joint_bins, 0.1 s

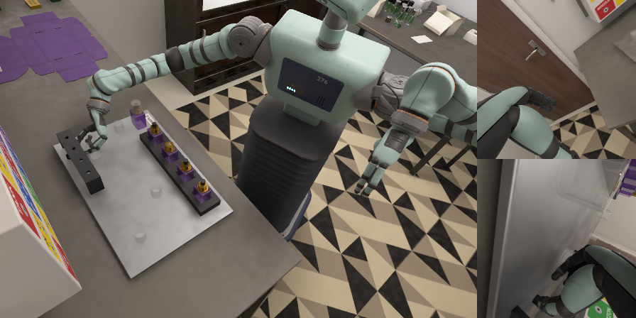R joints 14 55 13 84 107 -59 -111, 564 -506 30, 83 -26 -49, 19 96 -19, 17, tips 13 18 104, 13 60 105, 5 36 63. L joints 98 92 -45 134 127 -111 104, 413 227 310, 0 0 -100, -100 0 0, 81, tips 13 10 103, 18 -89 104, 3 -90 105. Torso joints 184. Base. Camera 905 119 784, -60 -22 -77, -49 86 14

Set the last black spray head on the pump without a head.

134 127 126 121 129 127 126 55 128 128 128 128 128 128 128 128 128 128 128 128 128 128 128 128 255 128 128 128 128 128 128 128 128 128 128 128 128 128
